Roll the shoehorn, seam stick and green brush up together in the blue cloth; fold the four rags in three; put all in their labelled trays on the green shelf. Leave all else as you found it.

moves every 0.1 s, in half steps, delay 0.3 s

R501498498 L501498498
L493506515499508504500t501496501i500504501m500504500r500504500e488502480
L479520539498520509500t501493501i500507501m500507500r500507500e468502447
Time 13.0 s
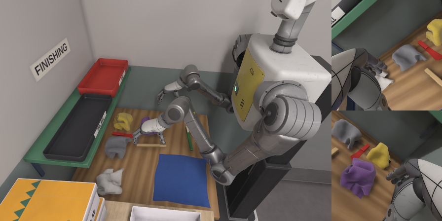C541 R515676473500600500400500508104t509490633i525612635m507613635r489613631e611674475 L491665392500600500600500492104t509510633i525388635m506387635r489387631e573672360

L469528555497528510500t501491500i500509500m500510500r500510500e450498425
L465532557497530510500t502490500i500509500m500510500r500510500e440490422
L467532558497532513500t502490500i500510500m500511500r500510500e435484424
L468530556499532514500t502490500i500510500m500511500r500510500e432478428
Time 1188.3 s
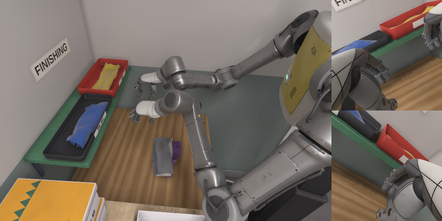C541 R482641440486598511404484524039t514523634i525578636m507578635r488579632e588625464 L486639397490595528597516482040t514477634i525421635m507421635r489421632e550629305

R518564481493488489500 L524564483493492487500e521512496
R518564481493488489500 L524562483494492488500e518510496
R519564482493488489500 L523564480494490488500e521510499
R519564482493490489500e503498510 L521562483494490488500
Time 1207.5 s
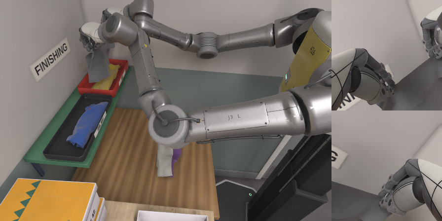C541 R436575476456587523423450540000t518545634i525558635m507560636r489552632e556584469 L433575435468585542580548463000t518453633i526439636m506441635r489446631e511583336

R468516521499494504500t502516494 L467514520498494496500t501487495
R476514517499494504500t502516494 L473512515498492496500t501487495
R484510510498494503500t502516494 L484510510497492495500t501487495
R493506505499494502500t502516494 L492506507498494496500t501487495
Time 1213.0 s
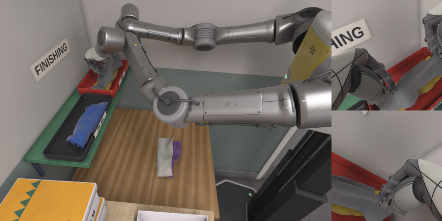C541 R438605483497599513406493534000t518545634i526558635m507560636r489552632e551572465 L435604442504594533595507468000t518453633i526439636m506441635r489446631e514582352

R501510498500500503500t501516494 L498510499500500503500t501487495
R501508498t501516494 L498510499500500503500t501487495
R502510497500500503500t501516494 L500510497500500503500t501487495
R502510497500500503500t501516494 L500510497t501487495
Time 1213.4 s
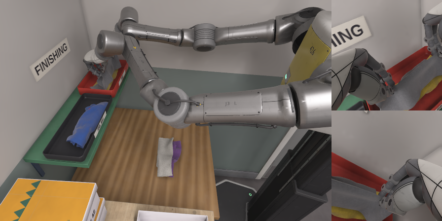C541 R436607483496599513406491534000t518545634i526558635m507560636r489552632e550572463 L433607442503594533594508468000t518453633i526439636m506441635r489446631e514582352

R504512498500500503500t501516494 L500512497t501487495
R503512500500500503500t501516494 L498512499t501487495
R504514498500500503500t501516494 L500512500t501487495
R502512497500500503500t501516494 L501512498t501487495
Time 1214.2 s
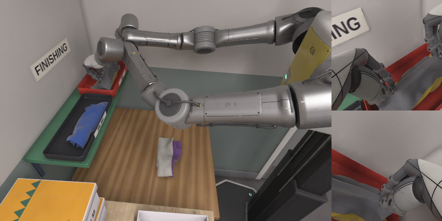C541 R434613483492599514407488534000t518545634i526558635m507560636r489552632e551575462 L431613443501594533594510468000t518453633i526439636m506441635r489446631e515584353

Rt501516494 Lt501487495
Rt501516494 Lt501487495
Rt501516494 Lt501487495
Rt501516494 Lt501487495
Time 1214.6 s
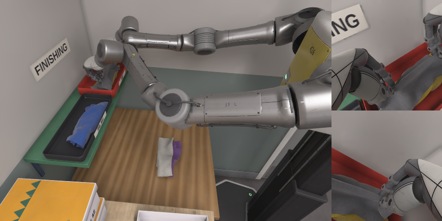C541 R434614483491599514407487534000t518545634i526558635m507560636r489552632e551576462 L431614443501594533594510468000t518453633i526439636m506441635r489446631e516584353

Rt501516494 Lt501487495
R506498499t501516494 L503498500t501487495
R501502498499498507500t501516494 L497502498t501487495
R496506499499496512500t501516494 L491506498499498502500t501487495
R492510501499496512500t501516494 L488508499t501487495
R490508500499496512500t501516494 L489508501499498504500t501487495
R491508498500496513500t501516494 L488508499t501487495
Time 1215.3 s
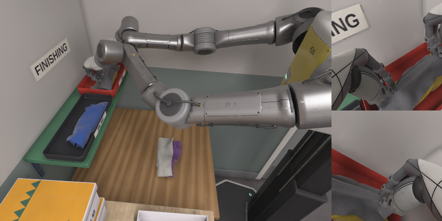C541 R433615483489598514407485534000t518545634i526558635m507560636r489552632e551577462 L430614442501594533594510468000t518453633i526439636m506441635r489446631e516584354

R493510499499496514500t501516494 L490508497499498504500t501487495
R493510499499496514500t501516494 L491508498499498504500t501487495
R494510501499498514500t501516494 L490510500499498504500t501487495
R493512499499498514500t501516494 L490510500499498507500t501487495r500501500
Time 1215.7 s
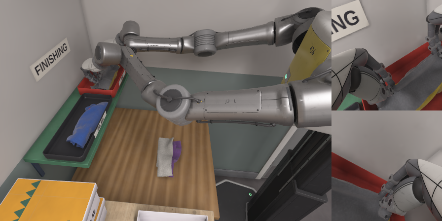C541 R430617483481597513408478531000t518545634i526558635m507560636r489552632e552579462 L427617443499595532595511469000t518453633i526439636m506441635r489446631e516583357

R492512501499496514500t501516494 L490510500499498507500t501487495
R491510498500496516500t501516494 L491510498499498507500t501487495
R494508498502498514500t501516494 L491508498499498507500t501487495
R500506497502498514500t501516494 L497506498499500507500t501487495
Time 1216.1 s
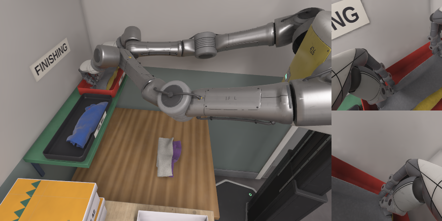C541 R427619484472595511409470530000t518545634i526558635m507560636r489552632e553581462 L424619443496595532595514470000t518453633i526439636m506441635r489446631e517582359

R504502498500496513500t501516494 L501500498501500506500t501487495
R508502499498498509500t501516494 Lt501487495
R510498497t501516494 L507498498500500503500t501487495
Rt501516494 L505498497t501487495
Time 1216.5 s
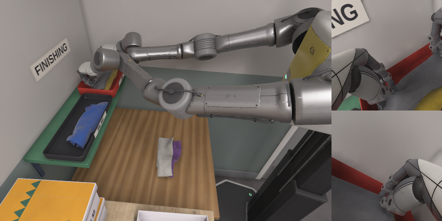C541 R423622484461592511413460527000t518545634i526558635m507560636r489552632e553582460 L421621443491595531594519471000t518453633i526439636m506441635r489447631e518581362

Rt501516494 Lt501487495
Rt501516494 Lt501487495
Rt501516494 Lt501487495
Rt501516494 Lt501487495
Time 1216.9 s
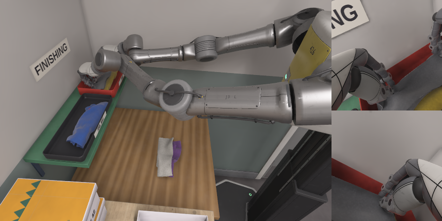C541 R423622484458590510414457527000t518545634i526558635m507560636r489552632e554584461 L421622443489594531594521471000t518453633i526439636m506441635r489447631e518582362

Rt501516494 Lt501487495
R511494496t501516494 L507496495t501487495
R512494497t501516494 L508496493t501487495
Rt501516494 Lt501487495
Rt501516494 Lt501487495
Rt501516494 Lt501487495
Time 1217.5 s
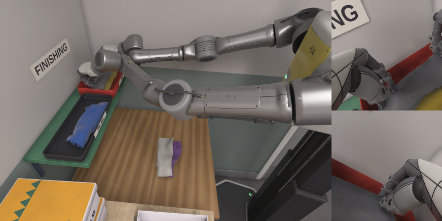C541 R423622484458590510414457527000t518545634i526558635m507560636r489552632e554585461 L420622443489594531594521471000t518453633i526439636m506441635r489447631e518582361

Rt501516494 Lt501487495
R507496498502500501500t501514495i498492497m499494497r500501500 Lt501490496i498510497m500504498r500499500
R505496497t500507498i498495499m499496498r500503500 L504496498t500496498i498506498m500502499r500497500
R505498497500500503500t499497500i499502500m500501499r500509500 L503496500500500503500t499506501i499500500m500497500r500491500
R504496498499500504500t499495500i500503499r500506500 L501496498t499506501m500498500r500494500
R506496499499500504500t499495500m500502499r500506500 L502496497500500503500t499508501i500498499m500496500r500494500
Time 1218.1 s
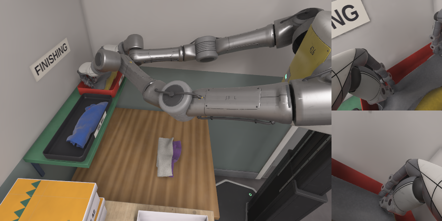C541 R423622484458590510414456527000t518545634i525558635m507560636r489552632e554585462 L421622443489594531594521471000t518453633i526439636m506441635r489447631e518583361

R505492497502500504500t499496500i500503500m500502500r500503500 L502494497i500497500
R505494497502500504500t499497500i500503500m500503500r500504500 L502496497500500503500i500497500m500497500r500496500
R505494497t500497500i500503500m500503500r500503500 L501494498t500502500i500497500
R505492497499500504500t499496500i500504500m500504500r500504500 L501494498500500503500t500503500i500496500m500497500r500496500
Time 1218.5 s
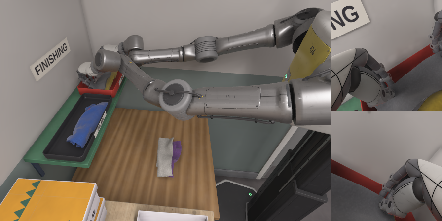C541 R422622484456589510415455527004t517540634i525561635m507561635r489560631e554585461 L420621443487594531593522471004t517460634i525439635m506439635r489439631e518582361

R504490498t500498500m500502500 L501490498502500504500t500502500i500498500m500498500r500498500
R504488498t499497500i500503500m500504500r500504500 L501490498503500505500t500503500i500497500m500497500r500497500
R502484497t500499500i500501500m500501500r500501500 L501486498503500505500t500501500i500499500m500499500r500499500
R505480497500500503500t499496500i500503500m500504500r500504500 L502484497502500504500t499503500i500497500m500496500r500497500
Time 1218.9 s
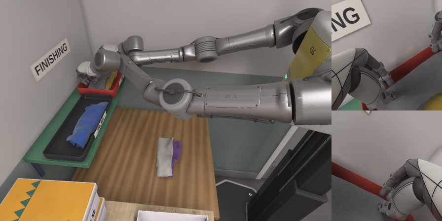C541 R422621484454588511416453527011t516537634i525564635m507564635r489564631e554586461 L419621443486594531593523471011t516463634i525436635m506436635r489435631e518582362

R507478498t500499500i500501500m500501500r500501500 L502482497502500504500t500501500i500499500m500499500r500499500
R510478497501500498500t500497500i500503500m500503500r500503500 L505480497t500503500i500497500m500497500r500497500
R509470495501502496500t500499500i500501500m500501500r500501500 L508474499502502501500t500501500i500499500m500500501r500499500
R512464494501504493500t500498500i500502500m500502500r500502500 L510468497501502498500t500502500i500498500m500498500r500498500
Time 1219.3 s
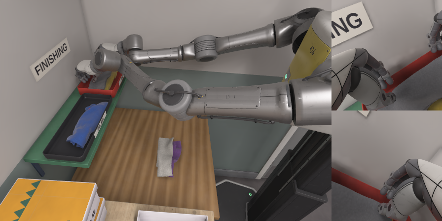C541 R420619484452587511417451527018t516534634i525567635m507568635r489568631e554584461 L418619444483593533592527472017t516466634i525433635m506433635r489432631e518582361

R512458494500504490500 L511464493501502498500i501500500m500499500r499500500
R513458493500504490500t500498500i500502500m500502500r500502500 L512464491501502498500t500502500i500498500m500498500r500498500
R516464492502504491500m500501500r500501500 L513468493500502497500t500501500i500499500m500499500r500499500e492482494
R518472494501504488500m500501500r500501500 L515474494501502496500t500502500i500498500m500498500r500498500
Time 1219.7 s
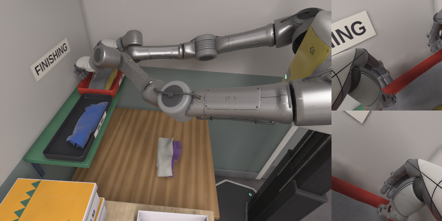C541 R421615484454588512416453528022t515532634i525570635m507570635r489570631e554583463 L418615444482592534592528471021t515468634i525430635m506431636r489430631e517582359

R519478495500504484500t500499500m500501500r500501500 L516478492502502494500t500501500i500500501m500499500r500499500
R523482490499502482500t500499500i500501500 L522484492502504491500t500501500i500499500m500499500r500499500
R529484490499502482500t500499500r500501500 L527486491501502493500
R536486490499502482500t500499500m500501500 L533488488501502493500t500501500i500499500m500499500r500499500
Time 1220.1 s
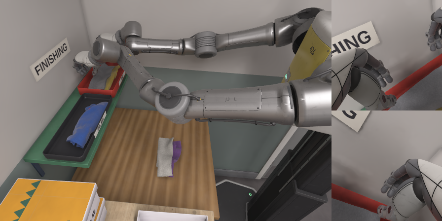C541 R423607484462591514414459530026t515530634i525572635m507572635r488572631e553581464 L420607443484592535592527471025t515470634i525429635m506429635r489428631e515581355

R539486490500504480500t500499500i500501500r500501500 L538488487502502491500r501500500
R541490489500504480500t500499500 L543490488502502491500t500502500i500499500m500499500r500499500
R544492489500502480500e499490507 L544494486502502491500t500501500
R537496491500502484500 L533496490501502493500
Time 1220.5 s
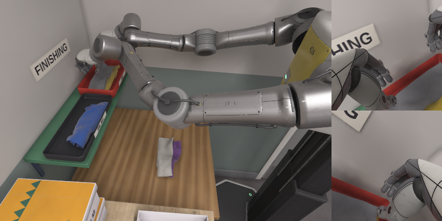C541 R429604482474595514410470532028t515529634i525572635m507573635r488573632e553579465 L425605441489593536593522470027t515471634i525428635m506428635r489427631e514582351

L518498496
hold
hold
hold
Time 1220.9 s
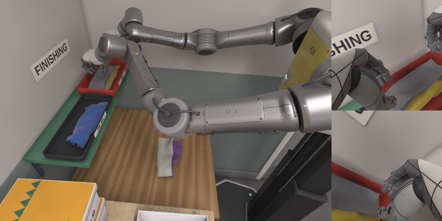C541 R436603480485598515408481534029t515528634i525573635m507573635r488574632e554579468 L432604439494593537593518469029t515472634i525427635m506427635r489426631e514586346

L504496498
hold
R502498501
R500500500
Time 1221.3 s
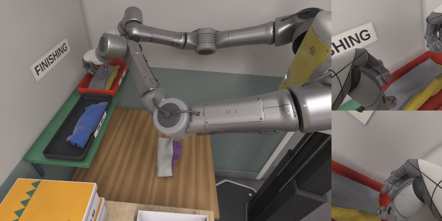C541 R437603480487598514408483534029t515528634i525573635m507573635r488574632e554579468 L433604439496593537593517469029t515472634i525427635m506427635r489426631e514586346

hold
hold
hold
R529498482502502504500t500499500i500501500m500501500r500501500 L528498481502502504500t500501500i500499500m500499500r500499500
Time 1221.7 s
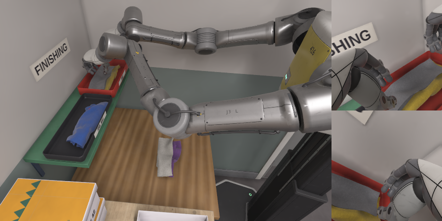C541 R437603480487598514408483534029t515528634i525573635m507573635r488574632e553578468 L433604439496593537593517469029t515472634i525427635m506427635r489426631e514586345

R554498467502504507500t500498500m500502500 L553498465501502508500i500498500
R569500458504504508500r500501500 L563500456501502508500m500499500r500499500e513546439
R566498455504504508500i500501500r500501500 L562498457501502508500t500501500m500499500r500499500e513538442
R561502459502504507500 L559502457501504508500t500501500m500499500r500499500
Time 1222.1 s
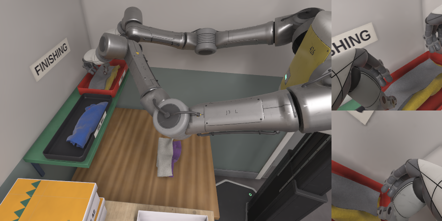C541 R438603479486598515408482534030t515528634i525574635m507574635r488574632e555581469 L435604438495593537593518468030t515472634i525427635m506426635r489426631e515588343

R557504461502504507500t500499500i500502500m500501500r500501500 L558504459502504507500t500502500i500499500m500498500r500499500
R555504459502506507500 L557504461502504507500m500499500r500499500
R555504459503506505500t500499500m500501500r500502500 L557504461502502507500i500499500m500499500r500499500
R554502461503504505500t500499500r500501500 L555504459501502508500t500501500r500499500
